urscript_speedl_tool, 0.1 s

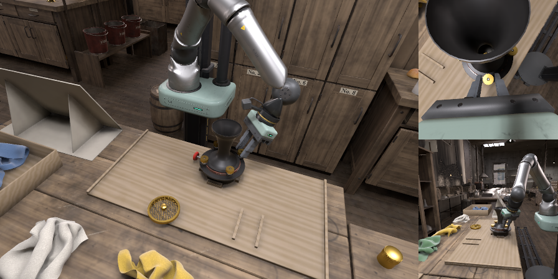R 138 513 597, -43 89 -13, -28 0 96, 29. Camera 610, 4 62 78, 100 -6 0

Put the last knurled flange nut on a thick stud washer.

speedl(in_tool([-0.003, 0.002, 0.001, 0.00, 0.00, 0.00]), a=5)
rq_move(166)
